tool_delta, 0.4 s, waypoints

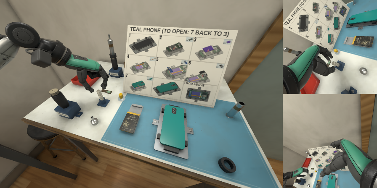R 300 -73 251, -84 48 24, 33 11 94, 96, tips 15 -12 123, 21 106 124, 4 106 125, -13 107 122, -28 104 102. L -175 256 309, 0 100 -1, -82 -1 -57, 29, tips 15 -25 125, 24 -69 125, 7 -69 125, -10 -40 66, -21 -39 60. Base. Head 0 26. Camera 1150, 0 69 72, 100 0 0

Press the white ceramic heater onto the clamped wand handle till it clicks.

R499499500500500500500 L501498536501499501499t500500500i500500500m500500500r500500501l500500500
